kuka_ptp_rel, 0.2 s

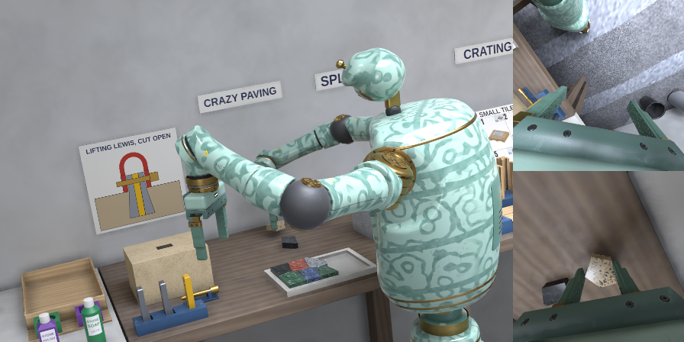R joints 94 46 -108 58 -106 83 -29, 583 -426 847, 0 -1 -100, 28 -96 1, 51. L joints 131 76 -101 106 154 -136 82, 416 422 1108, 0 0 -100, 0 100 0, 110. Torso joints 298. Base. Camera -194 1691 1608, 35 -90 -25, -94 -32 -14

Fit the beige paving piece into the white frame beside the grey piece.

R: PTP_REL {A1 3.60, A2 2.57, A3 -1.40, A4 10.66, A5 -2.23, A6 0.97, A7 -6.82}
R: GRIP(40.7)
